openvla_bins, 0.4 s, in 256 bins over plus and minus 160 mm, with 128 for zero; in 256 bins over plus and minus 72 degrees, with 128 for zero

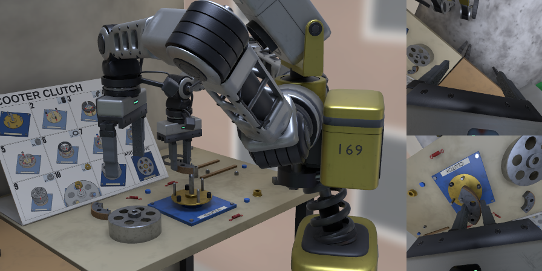R -61 76 1503, 1 96 28, -83 17 -53, 28. L -138 43 1016, 1 96 28, -27 27 -92, 110. Base. Camera 618, -1 -96 -28

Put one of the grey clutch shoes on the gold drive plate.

121 154 123 128 130 128 0 128 128 128 128 128 128 255 128 128 128
